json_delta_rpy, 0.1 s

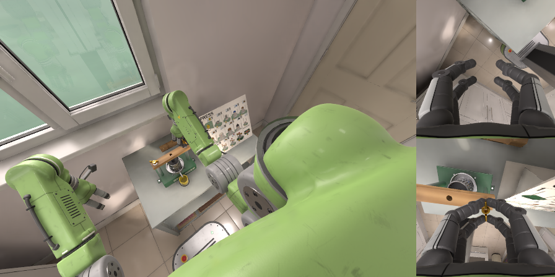R 507 -214 233, 0 0 -100, 14 -99 0, 0, tips 18 -6 146, 18 7 146, -18 7 146, -18 -6 146. L 469 199 247, 0 0 -100, -82 -58 0, 35, tips 18 26 147, 18 -25 146, -18 -25 147, -18 25 147. Base. Camera 91 -45 847, 47 -36 -81, -61 -79 0

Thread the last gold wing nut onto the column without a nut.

{"right": {"position": {"x": -0.5, "y": 0.2, "z": -2.4}, "rotation": {"roll": 0.0, "pitch": 0.0, "yaw": 0.3}}, "left": {"grip": 0.28}}
